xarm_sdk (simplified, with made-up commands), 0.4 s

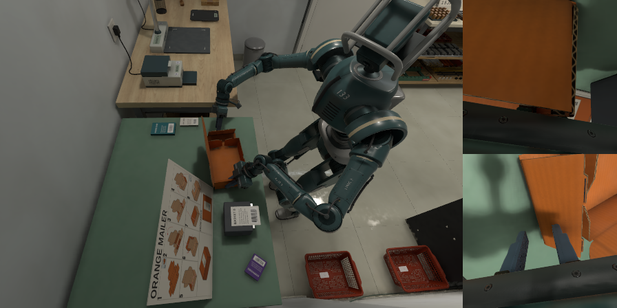R 555 -109 61, 18 47 -87, -8 88 46, 37. L 530 204 32, 66 6 -75, -9 100 1, 9. Base. Camera 595 600 901, -9 -54 -84, -99 9 5
right.set_servo_cartesian([555.4, -108.7, 60.5, 152.0, 11.2, 179.2])
right.set_gripper_position(282)
left.set_servo_cartesian([529.8, 203.9, 31.7, 179.5, 41.8, -175.2])
left.set_gripper_position(72)
base.move(0.0, 0.0, 0.0)

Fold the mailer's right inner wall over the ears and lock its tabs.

right.set_servo_cartesian([555.3, -55.8, 83.7, 144.0, 30.6, 164.4])
right.set_gripper_position(485)
left.set_servo_cartesian([527.0, 201.8, 18.7, 179.7, 42.8, -175.5])
left.set_gripper_position(62)
base.move(0.1, 0.0, 0.0)
